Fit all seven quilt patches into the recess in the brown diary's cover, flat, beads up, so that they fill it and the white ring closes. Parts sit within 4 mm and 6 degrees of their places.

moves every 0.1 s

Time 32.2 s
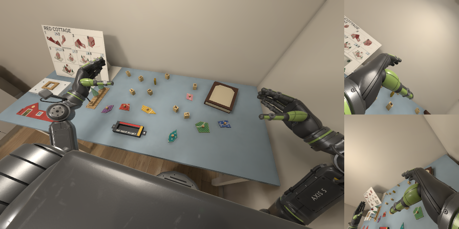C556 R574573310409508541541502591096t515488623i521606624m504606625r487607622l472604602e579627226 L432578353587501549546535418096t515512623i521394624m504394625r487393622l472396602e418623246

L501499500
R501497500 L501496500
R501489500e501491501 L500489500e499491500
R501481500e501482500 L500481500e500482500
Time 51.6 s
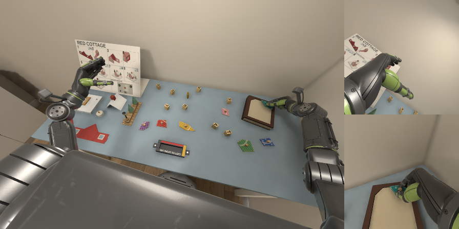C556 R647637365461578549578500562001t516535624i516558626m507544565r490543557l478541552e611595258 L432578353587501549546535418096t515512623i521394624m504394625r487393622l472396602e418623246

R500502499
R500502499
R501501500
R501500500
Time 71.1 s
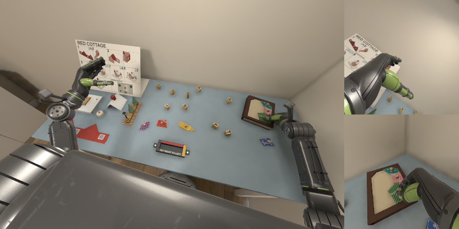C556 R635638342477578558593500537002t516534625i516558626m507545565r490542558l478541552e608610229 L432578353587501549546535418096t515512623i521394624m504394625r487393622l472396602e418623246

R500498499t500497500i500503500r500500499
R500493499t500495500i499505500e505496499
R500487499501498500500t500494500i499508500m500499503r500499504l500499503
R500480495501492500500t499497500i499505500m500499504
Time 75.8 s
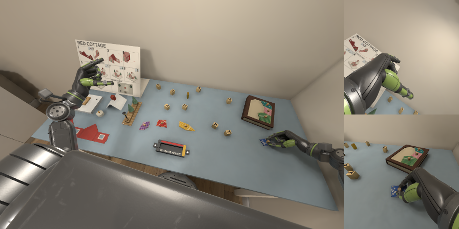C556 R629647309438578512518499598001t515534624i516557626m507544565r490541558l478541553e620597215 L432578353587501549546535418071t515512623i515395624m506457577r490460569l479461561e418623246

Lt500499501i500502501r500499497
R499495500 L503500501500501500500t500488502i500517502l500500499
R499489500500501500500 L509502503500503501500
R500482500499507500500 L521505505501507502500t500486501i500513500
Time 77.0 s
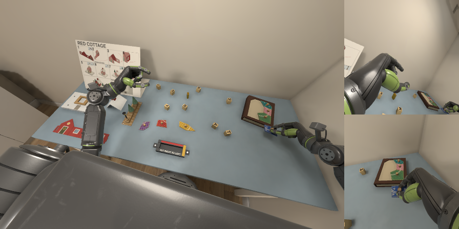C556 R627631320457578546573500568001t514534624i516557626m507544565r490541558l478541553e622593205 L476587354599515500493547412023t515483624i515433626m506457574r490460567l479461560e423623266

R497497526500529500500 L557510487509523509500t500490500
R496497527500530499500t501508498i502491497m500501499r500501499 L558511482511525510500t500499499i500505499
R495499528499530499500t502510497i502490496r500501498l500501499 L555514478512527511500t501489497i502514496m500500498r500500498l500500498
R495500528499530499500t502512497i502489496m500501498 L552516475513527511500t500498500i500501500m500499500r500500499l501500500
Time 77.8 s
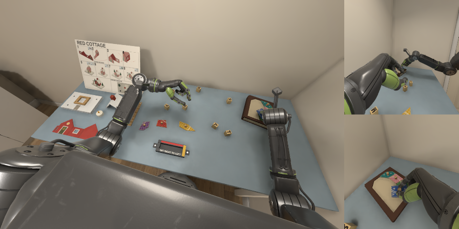C556 R626630344507578562599501489001t515535624i516557625m507545563r490543557l478542551e591618244 L518603333564553444424556467009t515472624i515437625m506456574r490460566l478461559e437617292

R493503529500529499500e475485558 L511526475515527512500
R494504528499528499500t501510497i501489496r500500499e481476557 L503528478514527512500i500499500
R495506524499525499500t501508498i501491497e483474551 L493529483513528512500
R497507518500520499500t501506499i501493498e482476542 L485528487513529512500
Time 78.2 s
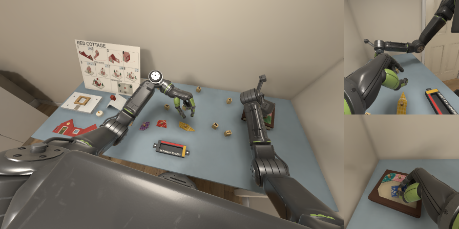C557 R624632356531578554587500450001t515535624i516557625m507545563r490543556l478542551e582610267 L518617323527574438411543513011t515472624i515435625m506456574r490460566l478461560e443611301

R498509509500513500500m500500501r500500501 L474526494512528513500e499475526
R498509502500507500500m500499501l501499501 L463524501511528515500e490466530
R499507499500503500500t501507498m500499502 L452519510508526515500e486460531
Ri501493498r500500501 L447512516506524515500e486458528
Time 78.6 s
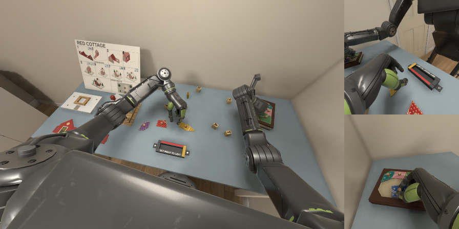C557 R624636359539578550579500439002t515534625i516557626m507544564r490543557l478541552e577606274 L502628323486584447418520554011t515472624i515435625m506456574r490460566l478461560e439598313

L444506520504521515500e488457525
L444503521503518515500e491459521
L446505520501513512500e491466514
L450511515500508509500e491475509
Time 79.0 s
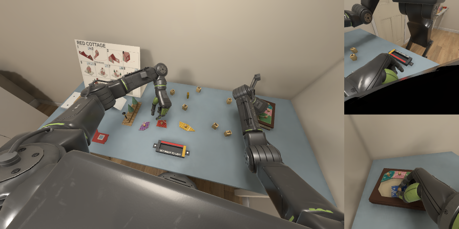C557 R624636359538578550579500439001t515534624i516557626m507544565r490543558l479541552e577605274 L477631333457580458433503574011t515472624i515435625m506456574r490460566l478461560e434581321

L464518507500504505500e493487503
L481522499e498496501
L493519495e502500501
L497512495e503501501
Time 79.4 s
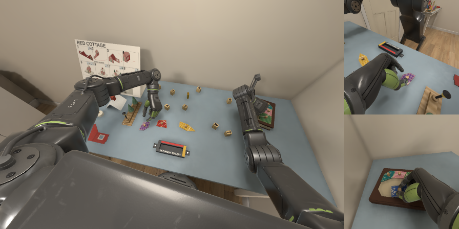C557 R624636359538578550579500439001t515534624i516557626m507544565r490543558l479541552e578605274 L466639334452578460436500577011t515472624i515435625m506456574r490460566l478461560e431578322

L499506497e503501501
hold
hold
hold
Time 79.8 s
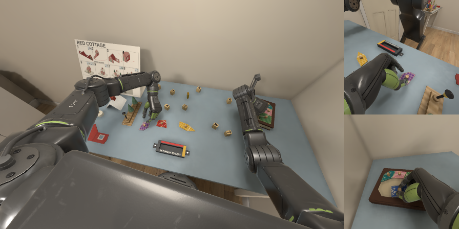C557 R624636359538578550579500439001t515534624i516557626m507544565r490543558l479541552e578606274 L465641334452578460436500577011t515472624i515435625m506456574r490460566l478461560e431578322

hold
hold
L500498498
R501499498 L500498497
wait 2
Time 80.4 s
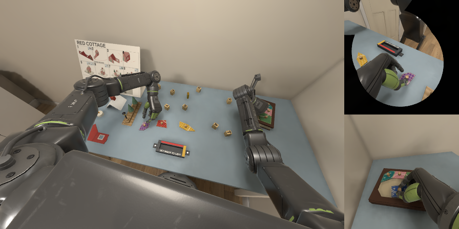C557 R624636359538578550579500439001t515534624i516557626m507544565r490543558l479541552e578606274 L465641333452578460436500577011t515472624i515435625m506456574r490460566l478461560e431577322

hold
R500499499500502500500
R501500498500504500500
hold
R500502499500501500500
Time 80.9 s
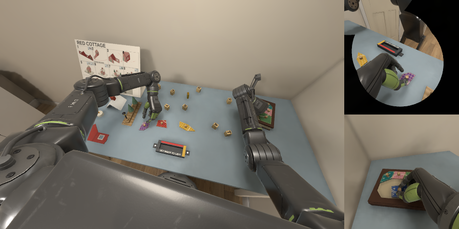C557 R625636358540578548577500436001t515534624i516557626m507544565r490543558l479541552e577605275 L465641333452578460436500577011t515472624i515435625m506456574r490460566l478461560e431577322

R500502499 L501498499
R500502499
R500502498
R499501498
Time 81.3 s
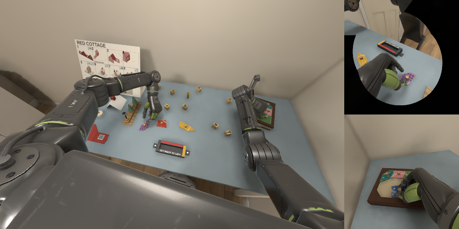C557 R624638358540578548577500436001t515534624i516557626m507544565r490543558l479541552e577605275 L465641333452578460436500577011t515472624i515435625m506456574r490460566l478461560e431577322

R498500498
R498500498
R499501498
hold
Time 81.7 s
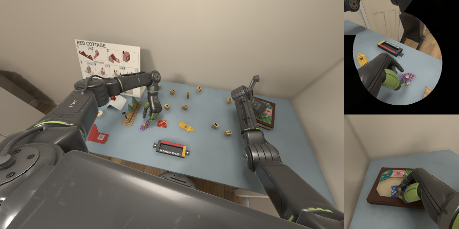C557 R624638358540578548577500436001t515534624i516557626m507544565r490543558l479541552e577605275 L465641333452578460436500577011t515472624i515435625m506456574r490460566l478461560e431577322

hold
R500500499
hold
Ri502492497
Rt500506499i501493498
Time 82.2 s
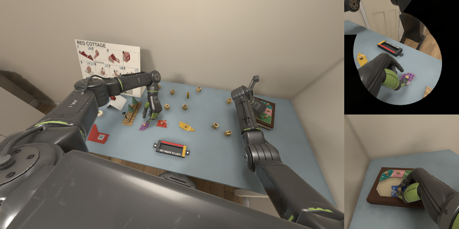C557 R624638358540578548577500436001t516534624i516557626m507544565r490543558l479541552e576605275 L465641333452578460436500577011t515472624i515435625m506456574r490460566l478461560e431577322

Rt500502499i500498499 L499499499501497500500
R500499499t500499500i499501500 L499499499501494499500
Rt500496500i500503500 L497498499502488497500
R500498499t500495500i500505500 L496498499504482496500
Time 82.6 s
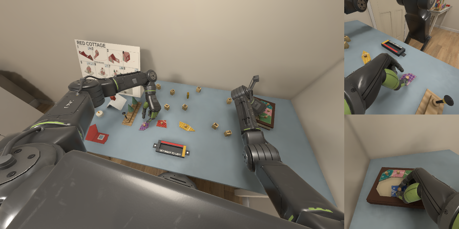C557 R624638358540578548577500436004t516533624i516560626m507544565r490543558l479541552e576605275 L465641333459580456426500568011t515472624i515435625m506456574r490460566l478461560e427577321

R500492498t499492500i499509500m500499503r500498503l500499503 L495498500506477496500
R500483498500499500500t499493500i499506500m500499505r500498504l500499504 L495498500506475496500
R500468498500494500500t499498500i499503500m500500504r500500504l500499503 L495499499506476496500
R497457497500489500500t500501500m499501504r500500504 L496499498505479496500
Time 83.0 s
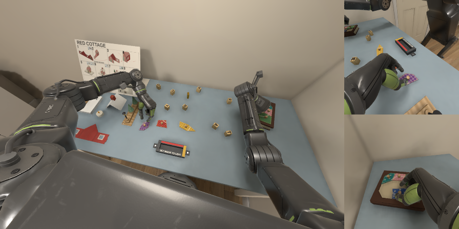C557 R623629358537578550581500441013t515526624i515566626m507543569r490541562l478540556e578606273 L464641333480586452408500538011t515472624i515435625m506456574r490460566l478461560e412576314

R485451492501484500500i500499500m499501503l500500502 L498498498504485498500e479495488
R471453487501482501500e509511483 L499498499503491499500
R456468482500481501500m500500502r500500502e503515480
R446483479500480500500m500500502l501500502e495518478 L500499499500499500500
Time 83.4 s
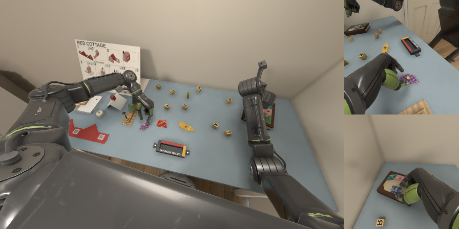C557 R608613352522578559593500464012t515528624i515566626m506544572r490541565l478540558e581611266 L463640334487587453404500527011t515472624i515435625m506456574r490460566l478461560e405575310

R441493478500480500500e491519476 L501499499500499500500
R440497478500480500500m500500502r500499501e490517478
R440498478500480501500e489515480
R440498477500481501500e489513482
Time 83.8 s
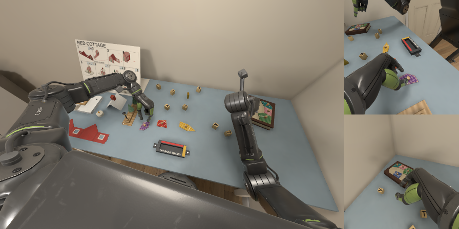C557 R582611343505578563600500493012t515528624i515566626m506544574r490540566l479540559e578618256 L464641334487587453404500526011t515472624i515435625m506456574r490460566l478461560e405575310

R440498478500481501500e488511485
R442498479500481501500e488510487
R447498481500482501500e489507490
R454498483500485500500
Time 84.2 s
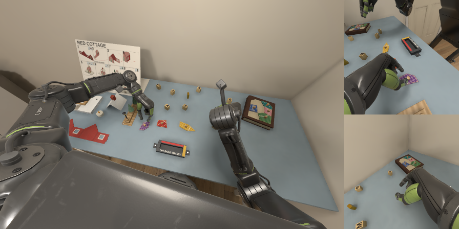C557 R558611334488578562598500519012t515528624i515566626m506544574r490540566l479540559e573622251 L464641334487587453404500526011t515472624i515435625m506456574r490460566l478461560e406575310

R467499488500490500500
R480499492500494501500
R492499496
hold
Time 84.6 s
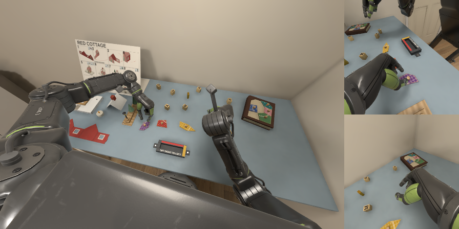C557 R550611331483578560596500527012t515528624i515566626m506544575r490540566l479540559e570624249 L464641334487587453404500526011t515472624i515435625m506456574r490460566l478461560e406575310

hold
hold
L499502498
L499506496
R500499499 L498511495
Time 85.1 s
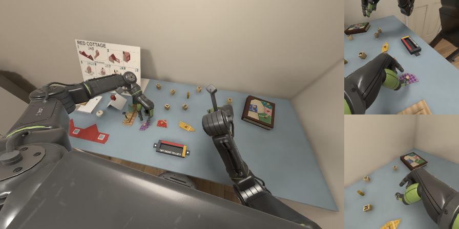C557 R550611331483578560596500527012t515528624i515566626m506544575r490540566l479540559e570624249 L463643333487587453404500526011t515472624i515435625m506456574r490460566l478461560e406576310

L498515494
L498515494
L499512495t500495500i500504500
L500509496
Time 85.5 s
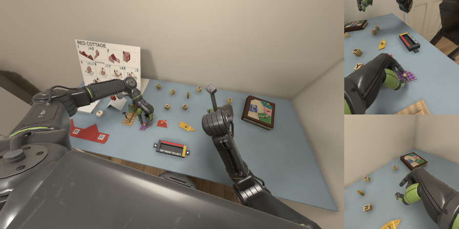C557 R550611331483578560596500527012t515528624i515566626m506544575r490540566l479540559e570624249 L462649331487587453404500526008t515470624i515437625m506456574r490460566l478461560e406578309

L500506497t500495500i500505500
Lt500495500i501505500
Lt499496500i500505500
Lt499496500i501505500
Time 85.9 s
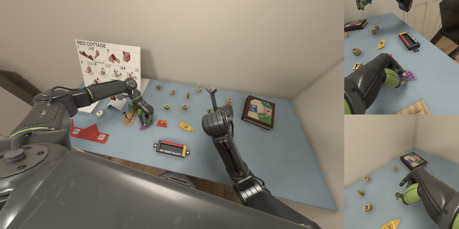C556 R550611332483578560596500527012t515528624i515566626m506544575r490540566l479540559e570624249 L462650331487587453404500527002t516466625i516441626m506456574r490460566l478461560e406579309

Lt499498499i500503499
Lt499492497i501508497m500500498r500500498l501500499
Lt500487495i502512495m500500497r500500497l501500497
Lt500486495i502513495m500500497
Lt500486495i502513495m500500497r500500497l501500497
Lt500487496m500500497r500500497l501500497
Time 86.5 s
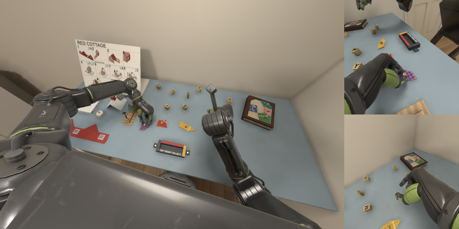C557 R550611332483578560596500527012t515528624i515566626m506544575r490540566l479540559e570624249 L462650331487587453404500526000t516464624i516443625m506456571r490460563l479461557e406579309

Lm500500497
Lt500490497i502510497
Lt500497499i501503499m500500501r500500501l500500501
L501499498t500501500i500499500m500500502
Lt500503500i499497500
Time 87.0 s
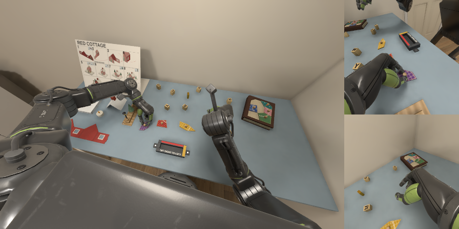C557 R550611332483578560596500527012t515528624i515566626m506544575r490540566l479540559e570624249 L462650331487587453404500527001t516465624i516442625m506456570r490460562l479461555e406579309

Lt500503500i499497500
L500499498
Lt499496500i501504500m500500504r500500504l500500504
L500499498i501504500
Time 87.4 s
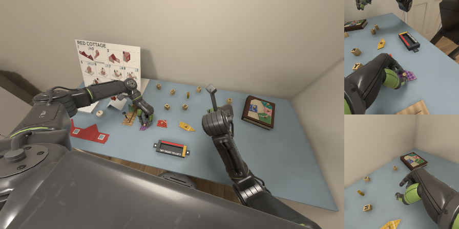C557 R550611331483578560596500527012t515528624i515566626m506544575r490540566l479540559e570624249 L462650331487587453404500526004t516467624i516441625m506456571r491460563l479461557e406579309

L500499497
Lt499498499i500503499
L500500498t500493498i501508497m500500498r500500498l500500498
L500500499t501488496i502513495m500500497r500500497
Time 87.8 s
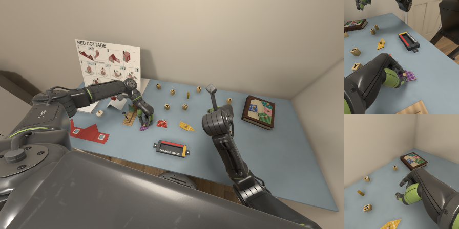C557 R550611332483578560596500527012t515528624i515566626m506544575r490540566l479540559e570624249 L462650330487587453404500526001t516465624i516442625m506456574r490460566l479461559e405579309

Lt501487496i502513495m500500497l501500497
Lt500486495i502514495m500500497r500500497l501499497
L500500499m500500497r500500497
Lm500500497l500500498
